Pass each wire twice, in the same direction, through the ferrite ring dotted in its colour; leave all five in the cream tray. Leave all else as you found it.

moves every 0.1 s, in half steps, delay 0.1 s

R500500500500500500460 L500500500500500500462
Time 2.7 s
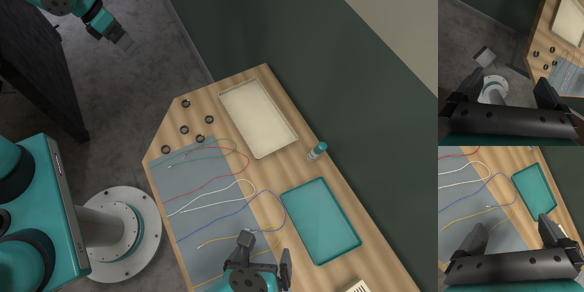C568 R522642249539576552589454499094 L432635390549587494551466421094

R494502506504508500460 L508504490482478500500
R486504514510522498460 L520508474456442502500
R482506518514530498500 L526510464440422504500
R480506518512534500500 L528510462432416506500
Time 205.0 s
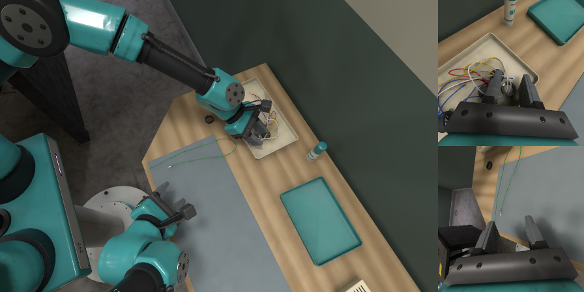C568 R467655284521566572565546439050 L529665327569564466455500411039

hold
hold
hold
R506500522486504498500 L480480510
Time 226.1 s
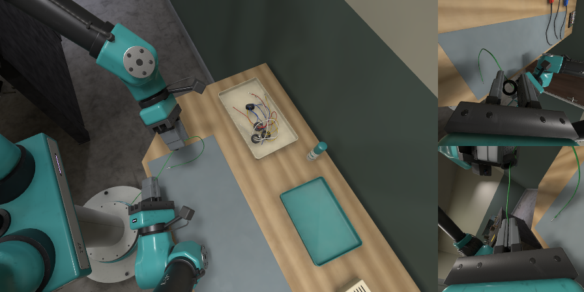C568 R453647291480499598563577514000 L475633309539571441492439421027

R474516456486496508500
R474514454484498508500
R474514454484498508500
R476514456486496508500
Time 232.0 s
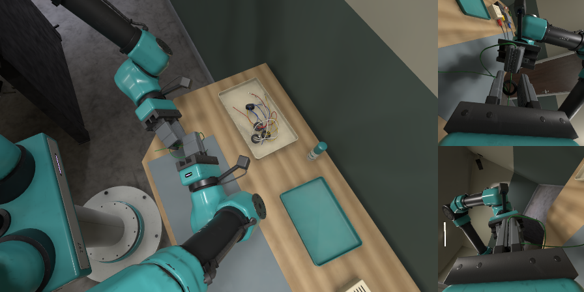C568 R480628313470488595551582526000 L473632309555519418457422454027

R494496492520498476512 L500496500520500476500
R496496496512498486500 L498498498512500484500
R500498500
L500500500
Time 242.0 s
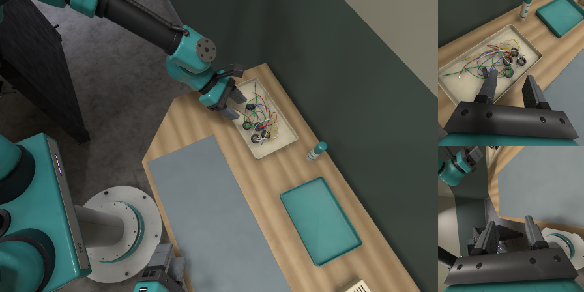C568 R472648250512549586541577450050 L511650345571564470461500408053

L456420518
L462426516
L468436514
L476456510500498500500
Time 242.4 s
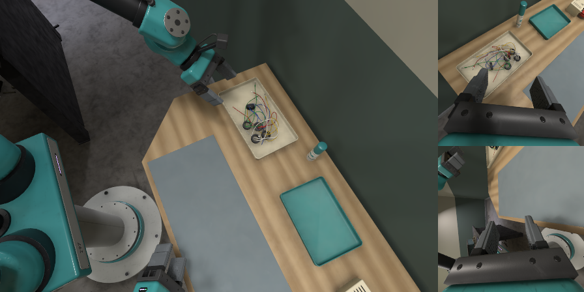C568 R472648250512549586541577450050 L501632349570564469460500408079

L486472506
L494490502
hold
L500500500
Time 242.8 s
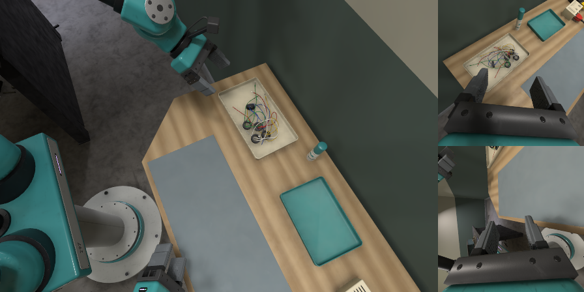C568 R472648250512549586541577450050 L498625350570564470461500408079

hold
hold
hold
hold
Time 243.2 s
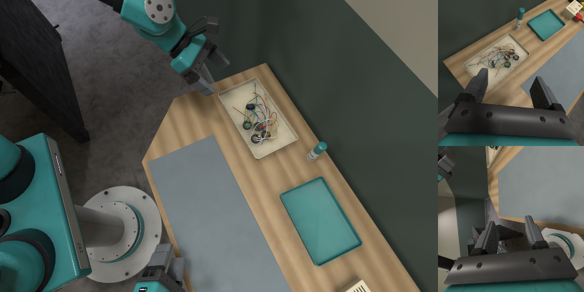C568 R472648250512549586541577450050 L498625350570564470461500408079

hold
hold
hold
hold
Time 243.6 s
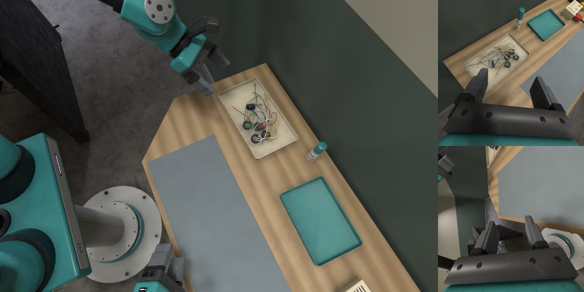C568 R472648250512549586541577450050 L498625350570564470461500408079

done
